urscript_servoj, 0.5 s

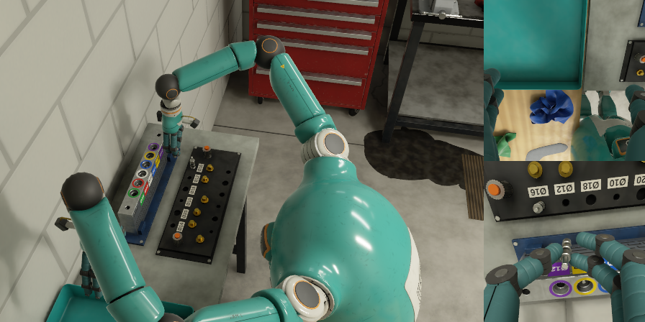R joints 136 75 -113 95 117 -78 -52, 519 -276 132, 0 2 -100, 0 100 2, 9, tips 0 -10 145, 12 20 146, -12 12 144. L joints 138 74 -78 84 -62 115 -44, 469 257 335, 0 0 -100, 0 -100 0, 126, tips 0 75 145, 12 -74 147, -12 -74 147. Torso joints 428. Base. Camera 42 757 1305, 17 -65 -74, -97 -24 -1
servoj([2.3746, 1.3164, -1.9670, 1.6522, 2.0465, -1.3687, -0.9046]) # right
rq_move(237) # right
set_thumb([0.000, -0.010, 0.145]) # right
set_index([0.012, 0.020, 0.146]) # right
set_middle([-0.012, 0.012, 0.144]) # right
servoj([2.4012, 1.2942, -1.3678, 1.4706, -1.0851, 2.0015, -0.7603]) # left
rq_move(0) # left
set_thumb([0.000, 0.075, 0.145]) # left
set_index([0.012, -0.074, 0.147]) # left
set_middle([-0.012, -0.074, 0.147]) # left
set_torso([0.428])
set_base([0.000, 0.000, 0.0000])

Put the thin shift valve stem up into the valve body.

servoj([2.3054, 1.1314, -1.9054, 1.2182, 2.0999, -1.4964, -1.1716]) # right
rq_move(255) # right
set_thumb([0.000, -0.006, 0.143]) # right
set_middle([-0.012, 0.006, 0.142]) # right
servoj([2.4059, 1.2942, -1.3661, 1.4709, -1.0840, 2.0043, -0.7577]) # left
set_torso([0.426])
